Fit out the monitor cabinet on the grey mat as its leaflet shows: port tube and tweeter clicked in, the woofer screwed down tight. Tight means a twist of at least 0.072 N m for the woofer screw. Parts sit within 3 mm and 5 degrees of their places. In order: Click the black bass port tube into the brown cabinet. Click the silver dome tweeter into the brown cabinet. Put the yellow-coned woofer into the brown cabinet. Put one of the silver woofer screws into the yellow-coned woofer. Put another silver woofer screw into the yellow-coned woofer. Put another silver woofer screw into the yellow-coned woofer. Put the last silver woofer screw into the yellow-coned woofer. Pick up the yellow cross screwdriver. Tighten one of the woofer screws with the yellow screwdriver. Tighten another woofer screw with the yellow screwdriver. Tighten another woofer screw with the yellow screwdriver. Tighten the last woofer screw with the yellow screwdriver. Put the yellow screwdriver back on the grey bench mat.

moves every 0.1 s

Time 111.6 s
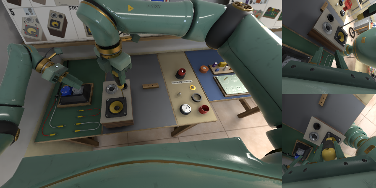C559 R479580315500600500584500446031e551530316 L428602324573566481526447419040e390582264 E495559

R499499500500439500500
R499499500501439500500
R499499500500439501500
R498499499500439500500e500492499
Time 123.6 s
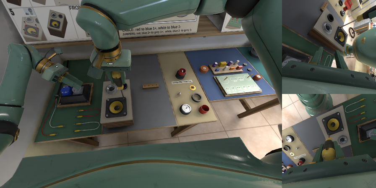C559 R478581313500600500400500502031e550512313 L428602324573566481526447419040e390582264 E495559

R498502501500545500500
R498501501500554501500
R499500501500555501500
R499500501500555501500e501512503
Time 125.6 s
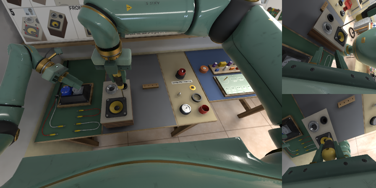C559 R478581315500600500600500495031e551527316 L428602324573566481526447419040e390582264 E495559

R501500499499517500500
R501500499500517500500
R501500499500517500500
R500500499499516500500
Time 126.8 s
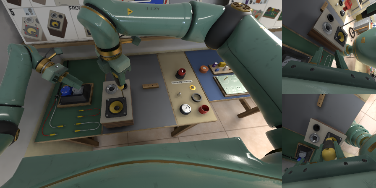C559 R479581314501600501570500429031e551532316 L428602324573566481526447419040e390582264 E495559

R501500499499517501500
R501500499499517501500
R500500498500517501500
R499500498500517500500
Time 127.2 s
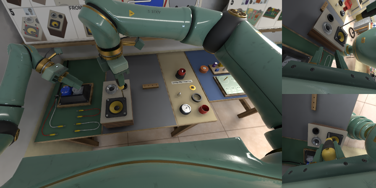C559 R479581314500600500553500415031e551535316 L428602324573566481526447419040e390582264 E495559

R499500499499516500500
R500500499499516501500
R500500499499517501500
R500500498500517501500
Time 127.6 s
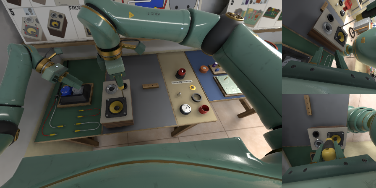C559 R479581314501600500527500404031e550536316 L428602324573566481526447419040e390582264 E495559

R500500498500517501500
R500500499499517501500
R499501499499516501500
R499501499499516501500
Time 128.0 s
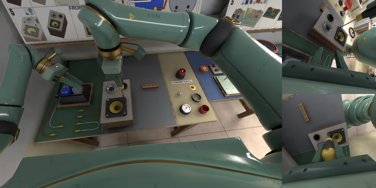C559 R479581314501600500503500400031e550538316 L428602324573566481526447419040e390582264 E495559

R499501498500517501500
R499501499500517501500
R499501499499517501500
R499501499499517501500
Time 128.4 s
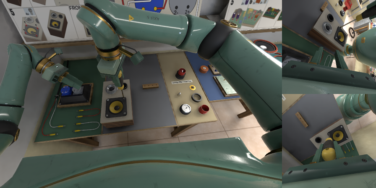C559 R479581314501600500478500402031e550540316 L428602324573566481526447419040e390582264 E495559

R499501499500515501500
R499501499500510501500
hold
hold
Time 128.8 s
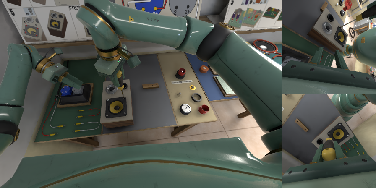C559 R479581314501600500464500407031e549541316 L428602324573566481526447419040e390582264 E495559

R500498499
R500496499500496501500
R500495500500476501500
R500496500500456501500
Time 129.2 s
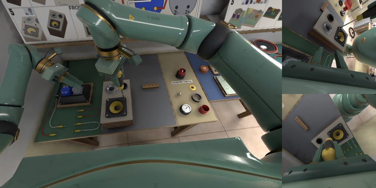C559 R479580314500600500477500403031e550539316 L428602324573566481526447419040e390582264 E495559

R500499501500445500500
R501499502500443500500
R500499502500443500500e502487500
R500499501500443500500
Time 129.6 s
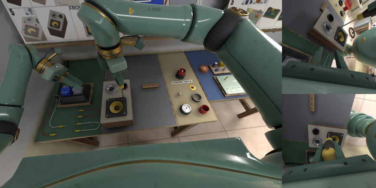C559 R479581314500600500555500416031e551533316 L428602324573566481526447419040e390582264 E495559

R499499500500443500500
R499499501500443500500
R499499501500443500500
R499499500500443500500
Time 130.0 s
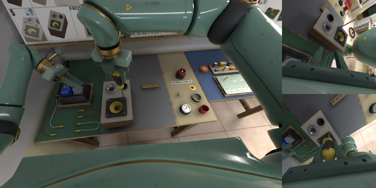C559 R478581315501600500597499475031e551527316 L428603324573566481526447419040e390582264 E495559

R499499499500443500500
R498499499500443501500e498490499
R498499499500443501500
R499500499500443500500
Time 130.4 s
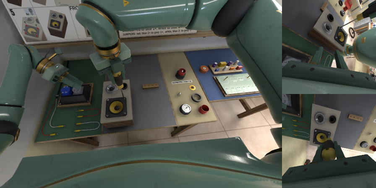C559 R478581315500600500584500555031e550522315 L428602324573566481526447419040e390582264 E495559

R499500499500443500500
R500501498500446500500
R500500498500466500500
R500500499500487500500
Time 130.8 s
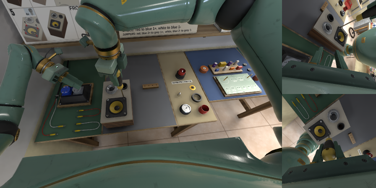C559 R477581314500600500518500598031e550518315 L428602324573566481526447419040e390582264 E495559

hold
hold
R500501500500507500500
R501502500500514500500e501506501
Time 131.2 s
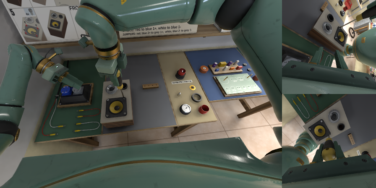C559 R477581314500600500520500598031e549519315 L428602324573566481526447419040e390582264 E495559

R501501500500517500500
R501500500500517500500
R501500500500517500500
R501500500500517500500
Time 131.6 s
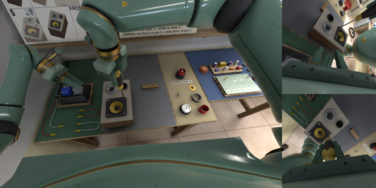C559 R477582315500600500543500590031e550521315 L428603324573566481526447419040e390582264 E495559

R501500500500518500500
R500500500500517500500
R500499499500493500500
hold
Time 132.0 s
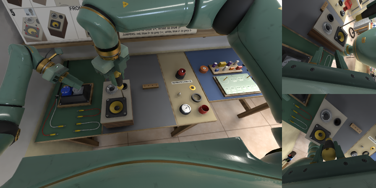C559 R477582315500600500553500585031e550521315 L428603324573566481526447419040e390582264 E495559

hold
hold
hold
R500499500500507500500
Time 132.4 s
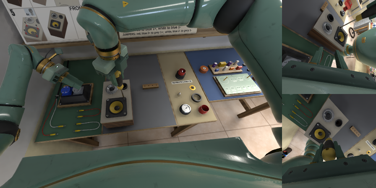C559 R478582315500600500549500587031e550521315 L428603324573566481526447419040e390582264 E495559

R500499500500513500500
R500500499500510500500
hold
hold
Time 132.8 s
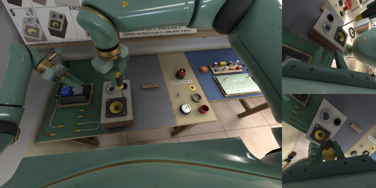C559 R477582315500600500559500581031e550521315 L428603324573566481526447419040e390582264 E495559

hold
R500496500
R500491499500498500500
R500487499500489500500
R499486497500478500500
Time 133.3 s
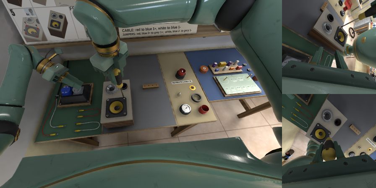C559 R477579315500600500554500584031e550519315 L428603324573566481526447419040e390582264 E495559

R495483493500466500500
R491482487500455500500
R487484481500449500500
R484488477500446500500
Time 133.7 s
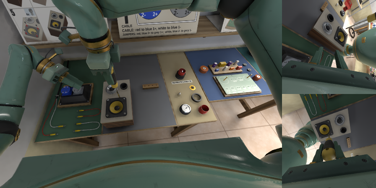C559 R474572310500600500496500600031e546512313 L428603324573566481526447419040e390582264 E495559

R482492474500445500500
R481495473500445500500e479495493
R481498473500445500500
R482501475500445500500
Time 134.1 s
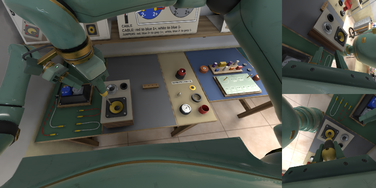C559 R466570299500600500425500566031e538509309 L428602324573566481526447419040e390582264 E495559

R485506479500447500500
R488511483499451500500
R493514490499460500500
R497513495500470500500
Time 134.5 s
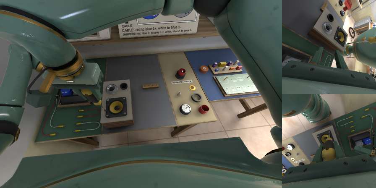C559 R461574292500600500400500502031e531509307 L428602324573566481526447419040e390582264 E495559

R499511498500483500500
R500508499500493500500
R500504500
hold
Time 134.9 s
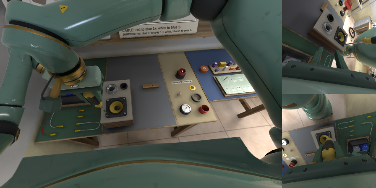C559 R460578292500600500401500486031e530511307 L428602324573566481526447419040e390582264 E495559

hold
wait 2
R501502497
R501504495
R500505496
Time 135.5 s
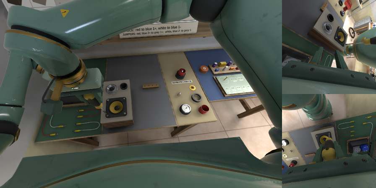C559 R461579290500600500401500486031e530511307 L428602324573566481526447419040e390582264 E495559

R500504499
R500504500
R501504500
hold
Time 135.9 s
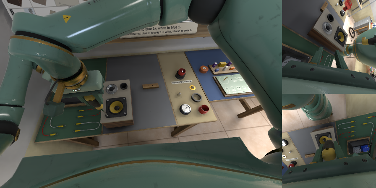C559 R460581290500600500401500486031e530512308 L428602324573566481526447419040e390582264 E495559

R500502500
R500502500
hold
R501502500500504500500
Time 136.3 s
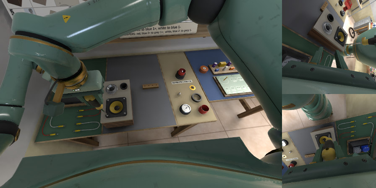C559 R460581291500600500401500487031e530512308 L428602324573566481526447419040e390582264 E495559

R500502500500523500500
R499502500500544500500e499508503
R499502500500554500500
R499502501500557500500
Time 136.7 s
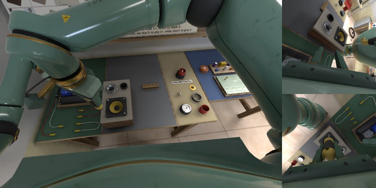C559 R460580290500600500407500537031e529514308 L428602324573566481526447419040e390582264 E495559

R499502501500557500500e501512503
R500502501500557500500
R500502502500558500500
R500502502500558500500
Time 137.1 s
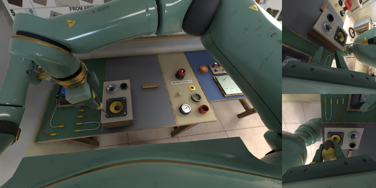C559 R459581292500600500475500597031e529518309 L428603324573566481526447419040e391582264 E495559

R501502502500557500500
R501502502500557500500
R502502501500557500500e502514503
R502502501500557500500
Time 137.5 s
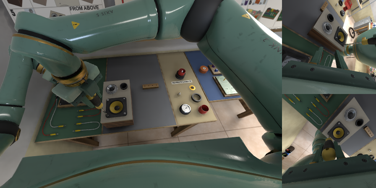C559 R460581292499600500554500584031e530522310 L428603324573566481526447419040e390582264 E495559

R502502501500557500500
R502502501500558500500
R502502500500558499500
R502502500500557500500e499517501
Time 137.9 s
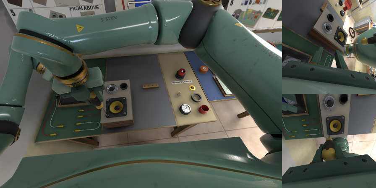C559 R460581292500600500599500516031e530527311 L428603324573566481526447419040e390582264 E495559

R502502500500557500500
R502502499499557500500
R501502499499558500500
R501502498500558500500
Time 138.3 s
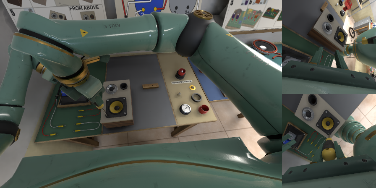C559 R461581292500600500579500438031e530533311 L428602324573566481526447419040e390582264 E495559

R501502498500557500500
R501502498500553501500e498520498
R500502499499534501500
R500502500499514501500
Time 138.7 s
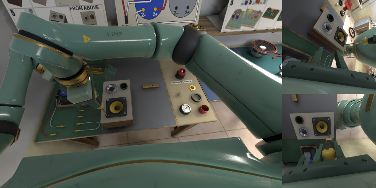C559 R461581292501600500530500404031e529539310 L428603324573566481526447419040e390582264 E495559

hold
hold
R500498499
R500495498500496500500
R500495499500475500500
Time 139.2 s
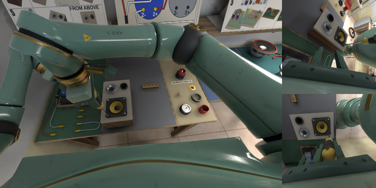C559 R461581292500600500529500404031e530538310 L428603324573566481526447419040e390582264 E495559

R500498500500452500500
R500499501500441500500
R500499501500440500500
R499499501500439500500
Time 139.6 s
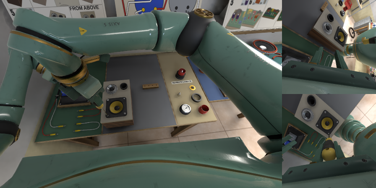C559 R461580292500600500589500454031e530531311 L428603324573566481526447419040e390582264 E495559

R499499500499439500500e501488500
R498499500499439500500
R498499500500439501500
R499499499500439501500
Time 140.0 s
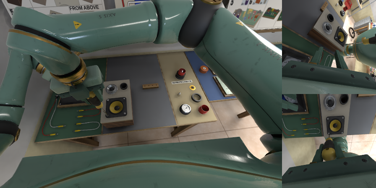C559 R460580292500600500592500540031e530525310 L428602324573566481526447419040e390582264 E495559

R499499498500439500500
R499499498500439500500
R499500498500439500500e499491498
R500500498500439500500
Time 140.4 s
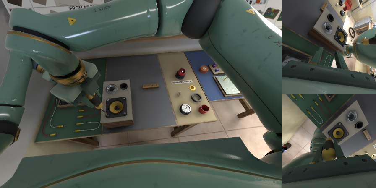C559 R460580292500600500537500593031e530520309 L428602324573566481526447419040e390582264 E495559

R501499498500439500500
R501499498500439500500
R500499498500439500500
R501499498500439500500e501494499
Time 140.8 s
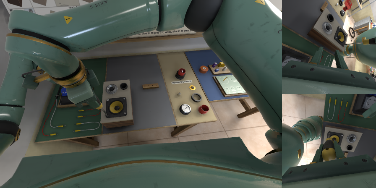C559 R460580291500600500451500587031e529515308 L428603324573566481526447419040e390582264 E495559

R502499499500439500500
R502499499499439500500
R502500499500439499500
R502501499500439500500
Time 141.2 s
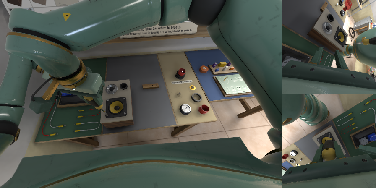C559 R460580290500600500401500517031e530512308 L428602324573566481526447419040e390582264 E495559

R501502499500447500500
R501502500500488500500
R499502500500532500500
R498501500500554500500e498510503
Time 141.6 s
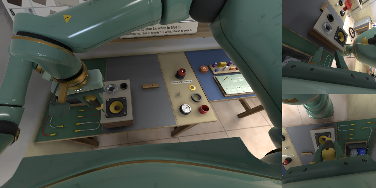C559 R461581290500600500403500475031e530512308 L428602324573566481526447419040e390582264 E495559

R499500500500558500500
R499500501500559500500
R500500501500559500500
R500500501500559500500
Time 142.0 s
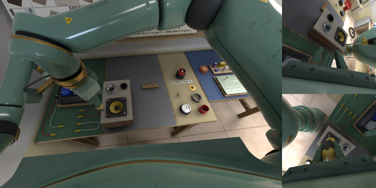C559 R460581291500600499417500556031e530515308 L428602324573566481526447419040e390582264 E495559

R500500501500559500500e499510502
R500500501500559499500
R501500501500560499500
R502500501500560500500e499512502
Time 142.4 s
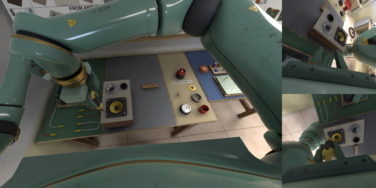C559 R460581291499600500500500600031e530519309 L428603324573566481526447419040e391582264 E495559

R502500501500559499500
R502500501500559499500
R502500500500560499500
R502500500500559499500
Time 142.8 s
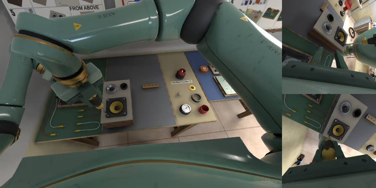C559 R460581292499600500576500565031e530524310 L428603324573566481526447419040e391582264 E495559

R503500499499559500500e501516502
R503500499499559500500
R502500499499559500500
R502500499499559499500
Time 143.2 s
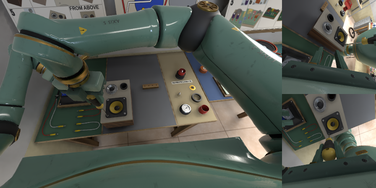C559 R461581292499600501600501495031e531530311 L428603324573566481526447419040e390582264 E495559

R501500498499559500500e498518499
R501500498499559500500
R501500498499559500500
R501500497499559500500
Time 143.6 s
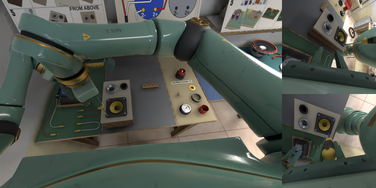C559 R461581292500600501552500415031e530537311 L428603324573566481526447419040e391582264 E495559

R500500497500555500500
R500500498499535501500
R500500499499514501500
hold
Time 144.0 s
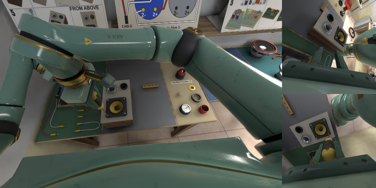C559 R461581291500600500501500400031e529541310 L428603324573566481526447419040e390582264 E495559

R500500499
hold
R500498499
R500496499499496500500
R500496500499475500500
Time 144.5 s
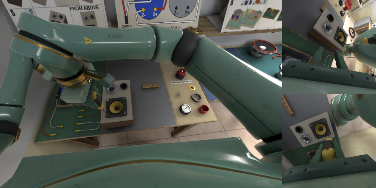C559 R461581291500600500503500400031e529540310 L428603324573566481526447419040e390582264 E495559

R500498501500452500500e502489502
R500499502500441501500
R500499501500440501500
R499499501500440500500
